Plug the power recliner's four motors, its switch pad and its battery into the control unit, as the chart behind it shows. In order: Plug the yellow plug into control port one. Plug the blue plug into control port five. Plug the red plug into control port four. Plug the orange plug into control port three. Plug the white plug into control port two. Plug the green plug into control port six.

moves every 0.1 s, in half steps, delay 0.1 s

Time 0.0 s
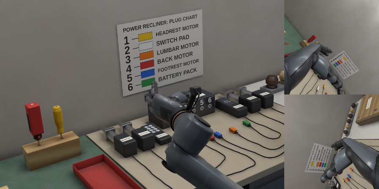C521 R629590591407493537531537587096t517487622i529606624m506607625r482607621e745620557 L514601519537498593593501463096t517513622i529394624m506393625r482393621e580658432

hold
B501500495
B502500484
B503500467
R503500502 L502500504 B505500452
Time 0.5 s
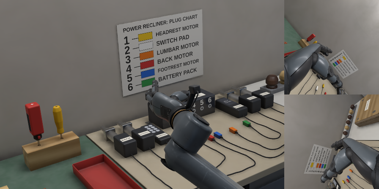C521 R634590592409493541535537586096t517487622i529606624m506607625r482607621e749620553 L516601526541497591591501459096t517513622i529394623m506393625r482393621e579658436

B507500440
B508500433
L502500504 B508499430
B508499430
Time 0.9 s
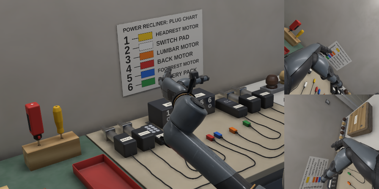C521 R655590596417493555549537579096t517487622i529606624m506607625r482607621e759620541 L527601551555498583583501445096t517513622i529394623m506393625r482393621e574658449

B508499434
B507500443
L498500499 B505500455
B503500470
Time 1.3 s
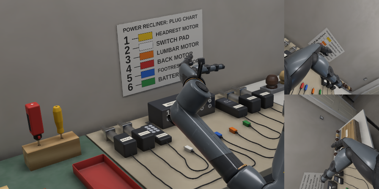C521 R678590596429493570563537568096t517487622i529606623m506607625r482607621e770620521 L544601576570498571571501430096t517513622i529394623m506393625r482393621e571658468

L496500495 B502500485
R497500498 L496500495
R497500500
hold
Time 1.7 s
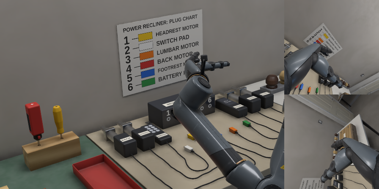C521 R683590596432493573566537565096t517487622i529606623m506607625r482607621e773620515 L548601581573498568568501427096t517513622i529394624m506393625r482393621e571658474

hold
hold
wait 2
Lr501513502
Lr504545493
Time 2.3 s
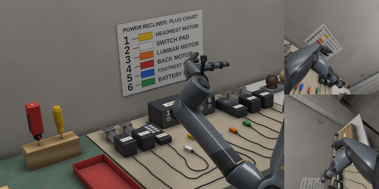C521 R682590596432493573566537565096t517487622i529606623m506607625r482607621e772620515 L547601580573498568568501427096t517513622i529394623m506393625r482393621e571658473

Lr505560469
Lr503547451
Lr501521456
hold
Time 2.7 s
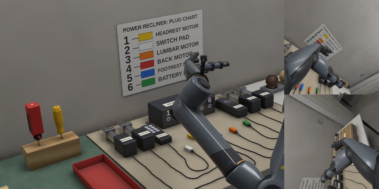C521 R682590596432493573566537565096t517487622i529606623m506607625r482607621e772620515 L547601580573498568568501427096t517513622i529394623m506393625r487458582e571658473

Lr500501491
Lt500499500i500501500m500501500
L498502503497496500500t500494502i499506501m500507500
L494508508492492501500t500488502i499511501m500512500r500500499
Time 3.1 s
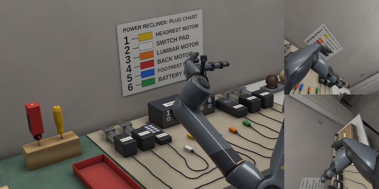C521 R682590596432493573566537565096t517487622i529606623m506607625r482607621e772620515 L547601580573498569569501427096t517513622i529395624m506394625r487460567e570658473

L492514514488488504500t500486501i499514501m500512500
L491520520483482503500t500489500i499512500m500512500
L490526525479478502500t500491499i499511500m500512500
L490528525476474503500t500489500i499511500m500512500
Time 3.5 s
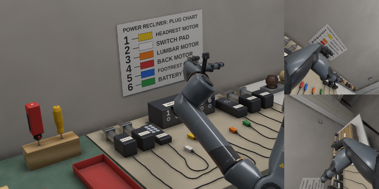C521 R682590596432493573566537565096t517487622i529606623m506607625r482607621e772620515 L545605584565507576576494435070t517497624i527411625m506409625r487460567e567653468

L491532523476474503500t500486500i499512500m500512500
L493536524475474504500t500488500i499512500m500512500
L494536523475474504500t500490500i499507500m500511500
L496536519475474504500t500492500i499506500m500505500
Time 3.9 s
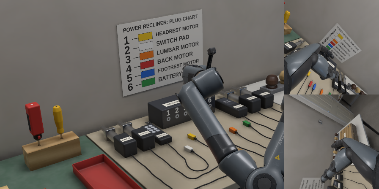C521 R682590596432493573566537565096t517487622i529606623m506607625r482607621e772620515 L543613590549523584587486453041t517483624i526426625m506425625r487460567e559643463

L497538518475474504500t500498500m500504500
L497540518475474504500t500497500e468490524
L498540516475472504500t500497499i500503499m500503499
L498540516475472504500t499500500i500501500m500501500
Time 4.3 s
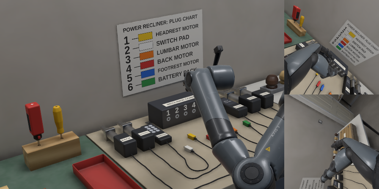C521 R682590596432493573566537565096t517487622i529606623m506607625r482607621e772620515 L542622594532539586595482473031t517477624i526430625m506430625r487460567e553640468

L500540514475474504500t500499500
L501540513475474504500i500499500m500499500
L502542511475474504500
L504540512475474504500e455476561
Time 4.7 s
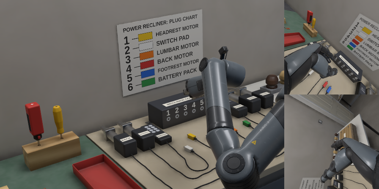C521 R682590596432493573566537565096t517487622i529606623m506607625r482607621e772620515 L541632597513555582598482496029t517476624i526431625m506431624r487460567e544638478

L504540512475474504500e448458564
L503542510475474504500e447442565
L504542508475476504500e453438570
L504544508475476504500e461440576
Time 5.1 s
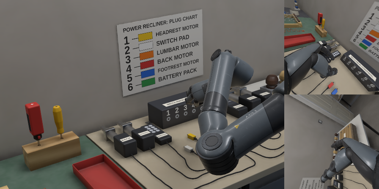C521 R682590596432493573566537565096t517487622i529606623m506607625r482607621e772620515 L541640599498568574598486515029t517476624i526431624m506430624r487460567e536630488

L503544510476474503500e470440581
L504542508474474502500e478438587
L504542508473476503500e487442588
L504542508475476504500e495448587
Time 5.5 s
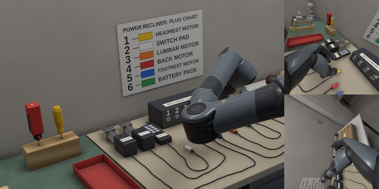C521 R682590596432493573566537565096t517487622i529606623m506607625r482607621e772620515 L541652600482581556592494538029t517476624i526431624m506430624r487460567e528614510

L503542507476474503500e505456587
L503542507476474503500e510470580
L502542504479480502500e514486566
L500542503484486501500e514504546
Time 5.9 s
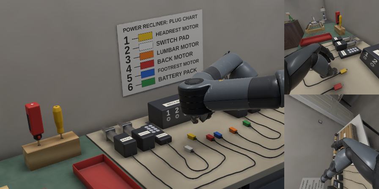C521 R682590596432493573566537565096t517487622i529606623m506607625r482607621e772620515 L541661601472588538584504554029t517476624i526431624m506430624r487460567e529607524

L500538500492492501500e507508525
L501532498e505508513
L501520498e503498507
L500512500e499492502
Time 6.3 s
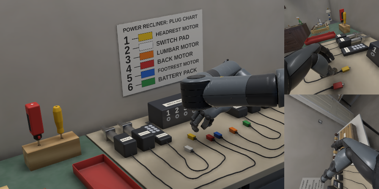C521 R682590596432493573566537565096t517487622i529606623m506607625r482607621e772620515 L541669601468590529580509559029t517476624i526431624m506430624r487460567e531608531

hold
hold
L496502509497500498500
L491504523495500497500e504498515
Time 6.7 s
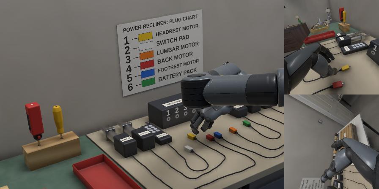C521 R682590596432493573566537565096t517487622i529606623m506607625r482607621e772620515 L541670601468590529580509559029t517476624i526431624m506430624r487460567e531608532

L486510534495500494500e508500523
L481516541493500493500e510502527
L483528535493500493500e512506528
L487532525e509506521
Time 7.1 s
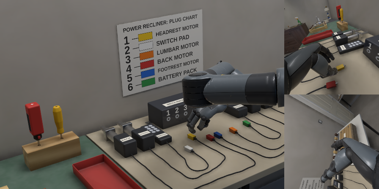C521 R682590596432493573566537565096t517487622i529606623m506607625r482607621e772619515 L538673609472593525580509559029t517476624i526431624m506430624r487460567e534608538

L492528514498502499500e507506515
L495518507e503500507
L497508500500500500500
hold
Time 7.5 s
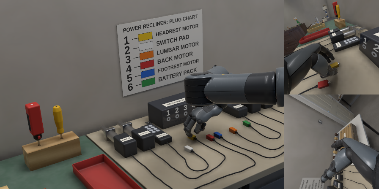C521 R682590596432493573566537565096t517487622i529606623m506607625r482607621e772620515 L536679611473594523581509558029t517476624i526431624m506430624r487460567e535609540

hold
hold
L500504500
L500508500
L500512500
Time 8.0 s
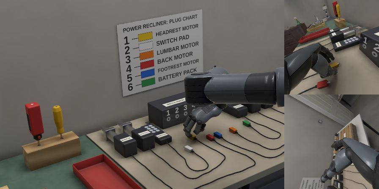C521 R682590596432493573566537565096t517487622i529606623m506607625r482607621e772620515 L536679611473594523581509558029t517476624i526431624m506430624r487460567e535609540

L500512500
L500510500
L500510500
L500512500
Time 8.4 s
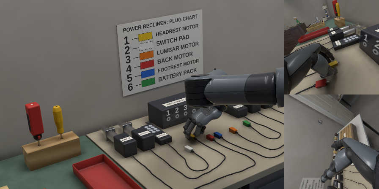C521 R682590596432493573566537565096t517487622i529606623m506607625r482607621e772620515 L536682611473594523581509558029t517476624i526431624m506430624r487460567e535611540

L500500500
hold
Lt499501500
hold
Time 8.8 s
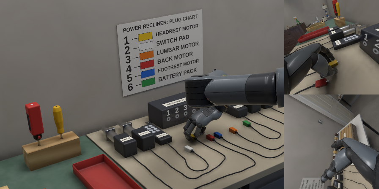C521 R682590596432493573566537565096t517487622i529606623m506607625r482607621e772620515 L536682611473594523581508558029t517475623i526431624m506430624r487460567e535611540

hold
hold
Lt500499500
Lt500496500i500504500m500504500
hold
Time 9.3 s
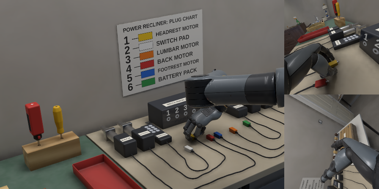C521 R682590596432493573566537565096t517487622i529606623m506607625r482607621e772620515 L536682611473594523581508558027t517475623i525431624m506431624r487460567e535611540

L500502500t500496500i500504500m500504500
Lt500496500i500504500m500504500
Li500504500m500504500
Lt500496500i500504500m500504500
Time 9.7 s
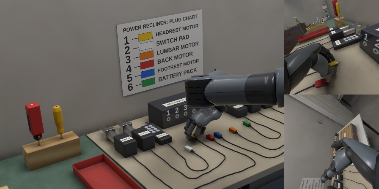C521 R682590596432493573566537565096t517487622i529606623m506607625r482607621e772620515 L536682611473594523581509558017t517470623i525437625m506436624r487460567e535611540

Lt500496500i500505500m500504500
Lt500496500i500505500m500504500
Lt500501500i500499500m500505500
Lt501489497i500506498m500504498r500500499
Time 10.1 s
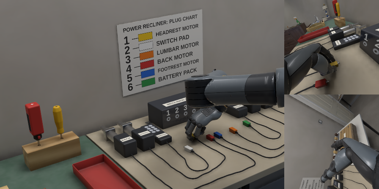C521 R682590595432493573566537565096t517487622i529606623m506607625r482607621e772620515 L536682611473593523581509558014t517469624i525439625m506438625r487460567e535611540

Lt503473489i499514495m500511495r500500497
Lt505460479i498521491m500517491
L500494500t506460478i498522490m500518490r500500497
L499482502t506461479m500519490r500500497
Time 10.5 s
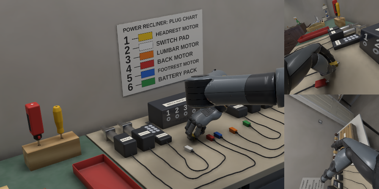C521 R682590596432493573566537565096t517487622i529606623m506607625r482607621e772620515 L536682611473594523581509558010t516465623i525440625m506439624r487460564e535611540

L494462505500502500500t506465482i498521491m500517491r500500497
L486446510502508501500t505472488i499517494m500514494r500500497
L469452522504512501500r500500497
L451476539503512500500m500513494
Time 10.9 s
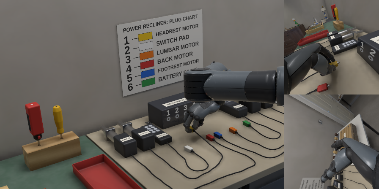C521 R683590596432493573566537565096t517487622i529606623m506607625r482607621e772620515 L533673614474593526584508554010t517466623i525439625m506439624r487460560e534604539

L448498549502510501500r500499498
L459512552t505469485i498518492m500515492r500499498
L473512542t506465483i498521491m500517492
L484506526t506462479i498523489m500519490r500499499
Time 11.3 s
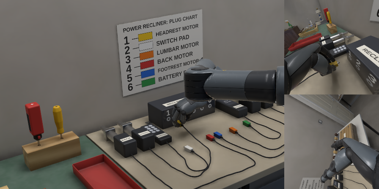C521 R682590596432493573566537565096t517487622i529606623m506607625r482607621e772620515 L523674624475593527586508550010t517466623i525440625m506439624r487459557e535607542

L492500514i498522490
L495500507t505468485i498519492m500515493r500499499
L498500503500502500500t505472488i499516494m500513494r500499499
hold
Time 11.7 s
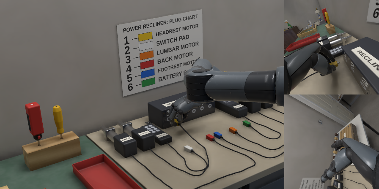C521 R682590596432493573566537565096t517487622i529606623m506607625r482607621e772620515 L522674626475593527586508550010t516466623i525440625m506439624r486457556e536608543

hold
L493500510500496500500
L489502519498492499500
L488504521
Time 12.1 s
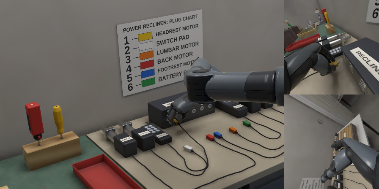C521 R682590595432493573566537565096t517487622i529606623m506607625r482607621e772620515 L521674628475593527585508552010t517466623i525440625m506439624r486457556e536609544

L490502517
L492498514
L493498510502500501500
L495500511503498502500
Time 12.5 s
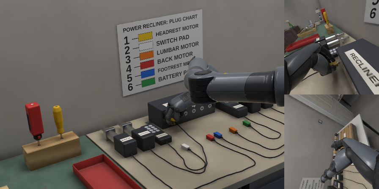C521 R682590596432493573566537565096t517487622i529606623m506607625r482607621e772620515 L519674631475593526585509553010t517466623i525440625m506439624r486457556e539611547

L498502513503494502500
L498502516504494501500t506468485i498519492m500515493
L497504518506494502500t506464482i498521490m500517491
L497504518t507461479i498523489m500519490
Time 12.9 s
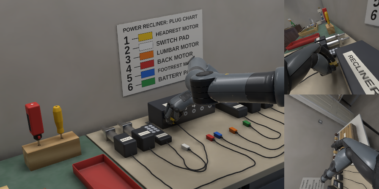C521 R682590595432493573566537566096t517487622i529606623m506607625r482607621e772620516 L518674633472592527582508557010t516466623i525440625m506439624r486457556e540613550

L495502518502498501500e508496513
R499502504 L495502521e508494513
L496504519
L498502516503502500500t507461479i498522490
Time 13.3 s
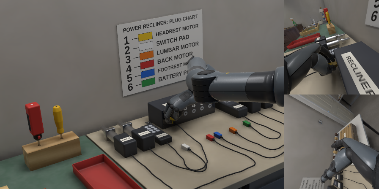C521 R683590595432492573566537566096t517487622i529606623m506607625r482607621e772620515 L518674634471592526581509559009t515465623i525440625m506439624r486457556e542612552

hold
hold
hold
L503502507501508498500
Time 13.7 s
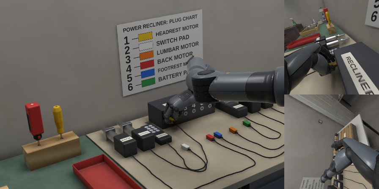C521 R682590595432492573566537566096t517487622i529606623m506607625r482607621e772620515 L517674634471592526581509559009t513465622i525440625m506438624r486457556e542612552

L503500500498512496500
L504500498497510498500
L503500495497506498500
R502500501
